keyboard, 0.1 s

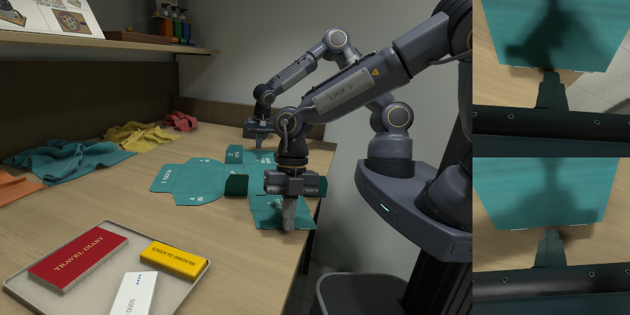R 108 340 1022, -1 97 25, -100 0 -4, 0. L 130 341 474, 1 97 -25, 100 0 4, 0. Base. Camera 363, 1 36 93, 100 -4 0

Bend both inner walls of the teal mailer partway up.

R> f3 s1 k3 L> f2 i3
